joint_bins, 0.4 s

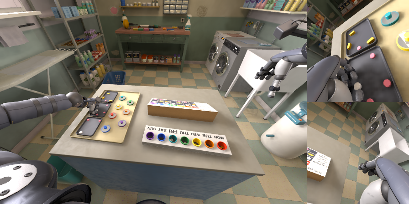R joints 93 45 -57 100 -112 101 -134, 568 -222 339, 0 0 -100, 100 0 0, 96, tips 15 -12 123, 21 106 124, 4 106 125, -13 107 122, -28 104 102. L joints 57 88 -80 96 54 -40 55, 485 559 4, 0 0 -100, -90 -43 0, 11, tips 17 -29 106, 18 -66 107, 7 -44 74, -10 -40 66, -21 -39 60. Torso joints 655. Base. Head 20 42. Camera 129 28 553, 70 25 -67, 34 -94 0

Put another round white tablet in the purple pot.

128 128 128 128 128 128 128 255 128 128 128 128 128 128 128 128 128 128 128 128 128 128 128 128 128 128 128 128 128 128 11 128 128 128 128 131 128 128 128 128 128 128 128 128 128 128 128 128 128 128 128 128
